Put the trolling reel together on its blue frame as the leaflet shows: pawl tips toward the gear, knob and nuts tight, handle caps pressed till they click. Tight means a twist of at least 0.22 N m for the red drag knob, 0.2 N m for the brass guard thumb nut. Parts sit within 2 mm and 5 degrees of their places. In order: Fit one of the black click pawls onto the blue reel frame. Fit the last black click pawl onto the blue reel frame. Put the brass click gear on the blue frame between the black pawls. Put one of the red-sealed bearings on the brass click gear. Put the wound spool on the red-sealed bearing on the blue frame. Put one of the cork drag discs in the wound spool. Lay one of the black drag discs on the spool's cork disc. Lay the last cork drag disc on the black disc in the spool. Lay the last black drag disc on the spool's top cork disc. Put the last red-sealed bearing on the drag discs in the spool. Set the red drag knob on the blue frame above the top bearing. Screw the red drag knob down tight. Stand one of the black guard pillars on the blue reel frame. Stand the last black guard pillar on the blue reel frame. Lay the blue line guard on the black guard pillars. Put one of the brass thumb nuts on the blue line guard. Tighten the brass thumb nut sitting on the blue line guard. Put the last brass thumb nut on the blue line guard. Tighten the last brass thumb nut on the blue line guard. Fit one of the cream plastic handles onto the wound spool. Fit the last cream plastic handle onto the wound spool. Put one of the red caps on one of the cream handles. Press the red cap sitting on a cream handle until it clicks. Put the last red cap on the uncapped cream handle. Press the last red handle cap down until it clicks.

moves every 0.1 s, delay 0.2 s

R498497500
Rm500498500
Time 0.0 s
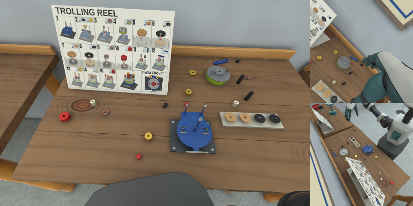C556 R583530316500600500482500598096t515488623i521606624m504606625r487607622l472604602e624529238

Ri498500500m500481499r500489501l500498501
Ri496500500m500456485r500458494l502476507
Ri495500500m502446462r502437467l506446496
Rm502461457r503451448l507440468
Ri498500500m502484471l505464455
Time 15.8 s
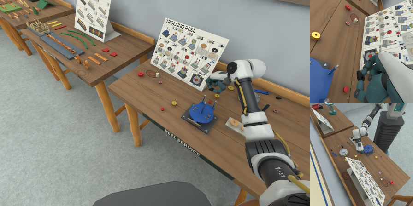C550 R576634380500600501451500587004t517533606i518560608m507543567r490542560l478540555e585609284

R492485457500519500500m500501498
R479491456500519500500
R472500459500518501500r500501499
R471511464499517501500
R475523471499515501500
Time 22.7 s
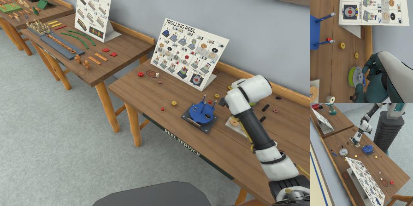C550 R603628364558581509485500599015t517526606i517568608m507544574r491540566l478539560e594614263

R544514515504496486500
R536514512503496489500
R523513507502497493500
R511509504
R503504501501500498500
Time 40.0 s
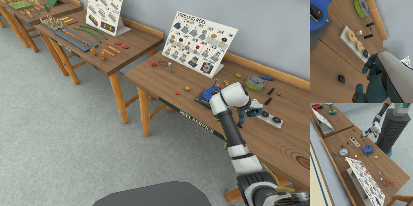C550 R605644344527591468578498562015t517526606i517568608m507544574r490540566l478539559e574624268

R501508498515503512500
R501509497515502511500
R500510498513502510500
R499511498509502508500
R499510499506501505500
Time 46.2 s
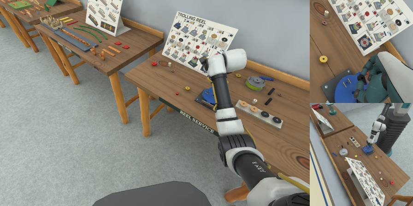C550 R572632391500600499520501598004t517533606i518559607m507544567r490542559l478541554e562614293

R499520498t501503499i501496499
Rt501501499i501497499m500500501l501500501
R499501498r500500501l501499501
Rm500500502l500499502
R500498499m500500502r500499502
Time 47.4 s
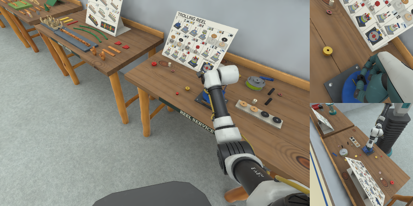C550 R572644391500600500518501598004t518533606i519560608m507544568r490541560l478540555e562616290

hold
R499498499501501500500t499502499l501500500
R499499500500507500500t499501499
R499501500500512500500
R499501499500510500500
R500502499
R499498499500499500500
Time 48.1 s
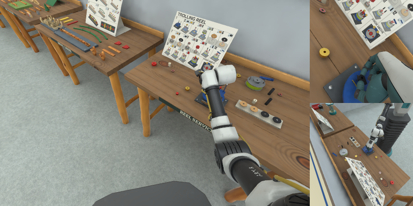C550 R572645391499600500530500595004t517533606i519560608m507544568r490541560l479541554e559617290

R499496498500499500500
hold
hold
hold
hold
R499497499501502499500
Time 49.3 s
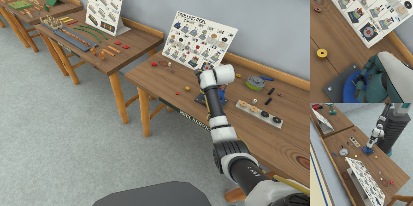C550 R572645391500600500532500595005t517532607i518559608m507544567r490542560l478541554e559617290

R499498498l501500499
R499499498501498499500
R499501498
R499501498
R499502499500500500500
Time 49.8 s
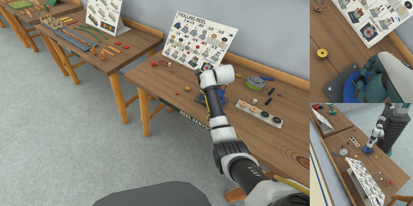C550 R572645391500600500531500595005t517532607i518559608m507544565r490542558l478541553e559617290

R499498499
hold
hold
hold
hold
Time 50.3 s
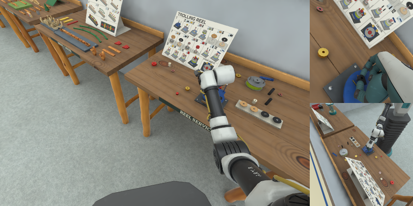C550 R572645391500600500530500595005t517532607i518559608m507544565r490542558l479541552e559617290

hold
R499496498
R499495498500499500500
Rt500502499m500500501
Rt500503498l500500501
Rt500502499i500497499r500500501
R499498499i500497498m500500501
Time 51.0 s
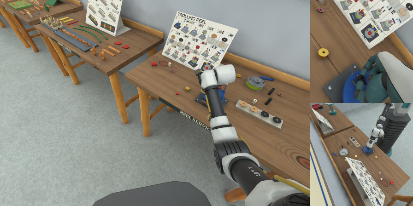C550 R572644391500600500529500596005t517532607i518559608m507544565r490542558l479541552e559617290

hold
R499499499500501500500
R499501499500503500500
R499502499500503500500
R499502499m500500501
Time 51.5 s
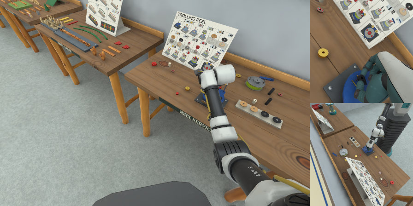C550 R572645391500600500530500595005t517533607i518559607m507544566r490542559l478541553e559617291

R499498499t501503499
Rm499500500
hold
Rt500503498m500500499r500500499
hold
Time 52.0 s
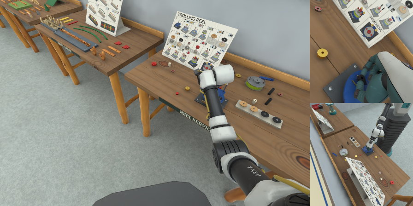C550 R572645391500600499532501595005t518532607i518559607m506544567r490542559l478541553e559616291

hold
R499497498t500502499
R499496498501501499500i501497499
Rr500500501
Ri501496499
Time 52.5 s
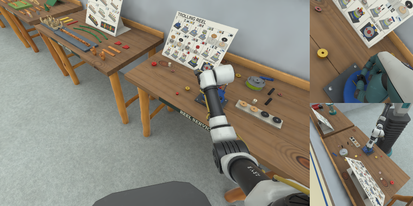C550 R572645391500600499532501595004t518533606i518560607m507544566r490542558l478541553e559617291

Rt500503499
Ri500495498m500500499r500500499l501500499
hold
R499498498
R499500498
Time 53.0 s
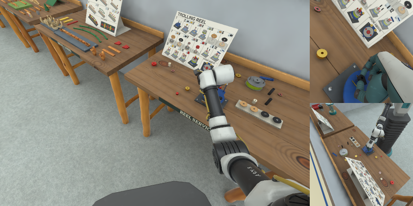C550 R572645391500600500532500595004t517533606i518559608m507544565r490542559l478542553e558617290

R499501498
R499502498
R499502498
R499498499
R499498498
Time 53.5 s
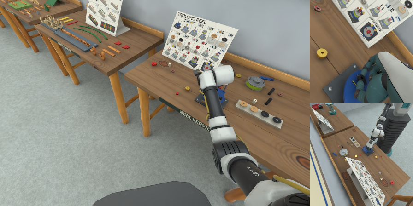C550 R572645391500600500532500595004t517533607i518559608m507544565r490542558l479542552e558617290

R499498498
hold
hold
hold
R499498498
R499497498
R499496498501501500500
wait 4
R499499498
R499500498
R498501497
R498502497500500500500
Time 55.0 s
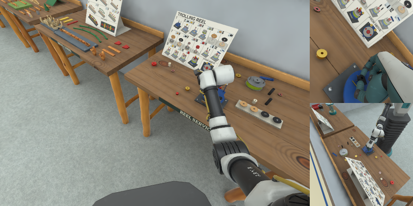C550 R572645391500600500533500595004t517533607i518559608m507544565r490542558l479542553e558617290

R499498498
hold
hold
hold
hold
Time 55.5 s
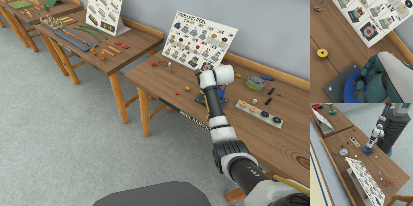C550 R572645391500600500532500595004t517533607i518559608m507544565r490542558l479542553e559617290

hold
R499497498
R499496498
hold
R499496498
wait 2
R499497498501497499500
R499498498501494499500
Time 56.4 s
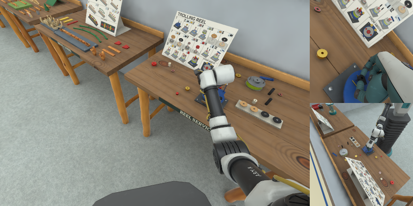C550 R572645391499600500532501595004t517533607i518559608m507544565r490542558l479542553e559617290

R499499498501492499500
R499499499501493500500
Rt500502499i500497499
Rm500500501
Rr499500501l500499501
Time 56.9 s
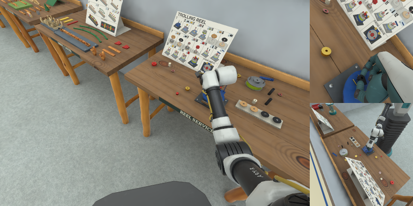C550 R572645391500600500522500598004t517533607i518559608m507544565r490542558l479542553e561617290

Rm500500502
Ri501497498r500500502l500499502
hold
R499499499500499500500
hold
R500500499
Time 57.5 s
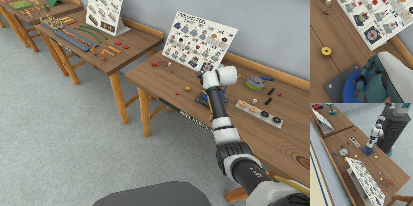C550 R572645391500600501522499598004t517533607i518559608m507544567r490542560l478540555e561617290

R500501499
R499501499
R499501499
R499502499
R499503499
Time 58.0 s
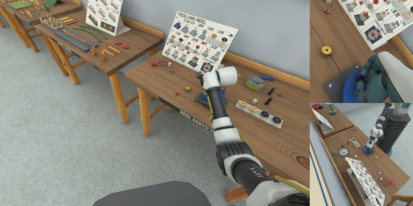C550 R572646391500600501521500598004t517533607i519559608m507544567r490542560l478540555e561617289

R499503499
R499502499501500499500
hold
hold
hold
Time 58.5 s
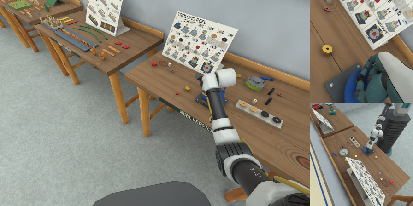C550 R572648391500600501521499598004t517533607i519559608m507544567r490542560l478540555e561618289

R499498499499503501500
R499498499498507501500
R499498499498508500500
R499498499498507500500
R499498498499504500500
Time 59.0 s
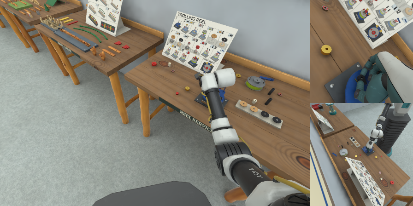C550 R572648391499600499527501596004t517533607i519559608m507544567r490542560l478540555e559617290

hold
hold
Rt501501499i500498499m500500501
Rt500501500i500499500m500500501
Rt500499500i500501500m500500499
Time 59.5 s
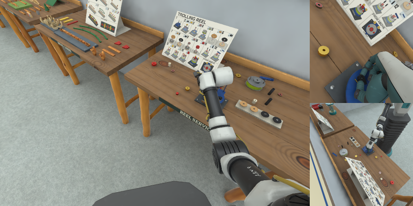C550 R572648391499600498532502595004t517533607i519560608m507544567r490542560l478541555e558617291

Rt500497500i500503500m500500499
Rt500495500i500505500
Rt500493501i499507500m500499503r500500502l500500502
Rt500497500i499505500m500499505r500498503l501498503
Ri499502500m500500506r500498503l501498504
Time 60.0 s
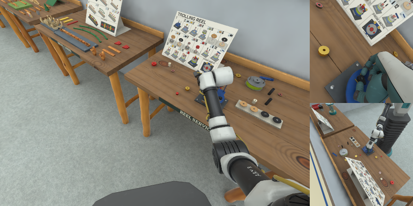C550 R572648391499600498531503595009t517529607i518563608m507544567r490542560l478541555e558617291

R499499499r500499503l501498504
hold
Rr500500502l501499504
Rm500500501
hold
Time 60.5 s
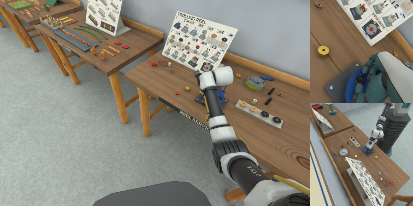C550 R572648391499600498531503595014t517526607i517567608m507544573r490540565l479539560e558616291

hold
R498497498501497500500l501499501
R498493498501493500500
R498483498501492499500l501499500
R499474499501493499500
R499479499501495499500
R500490499500498500500l500500499
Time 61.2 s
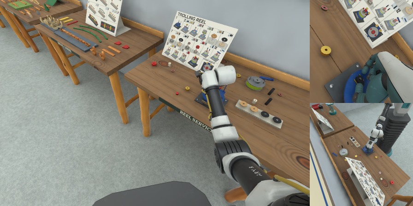C550 R572644391499600498523502597014t517526607i517567608m507544574r490540566l479539562e561616291

hold
Rl500500499
hold
R499496499
R499492499l500501499
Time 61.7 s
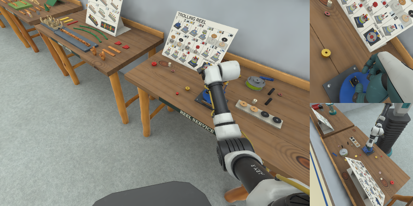C550 R572641391499600498520502598014t517527607i517567608m507544574r490540566l479538560e561615292

R499488499
R499487499
R500482499
R501474499501499500500
R506468498
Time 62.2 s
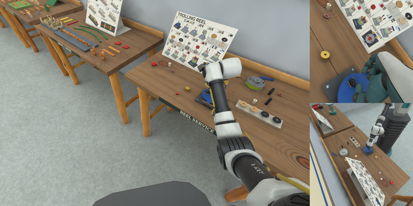C550 R572636391499600498520502598014t517526607i517567608m507544574r490540566l479539560e562614293

R513469498500498500500
R521478498500498500500
R530490498500497499500
R538502497501497499500
R545509497501496500500
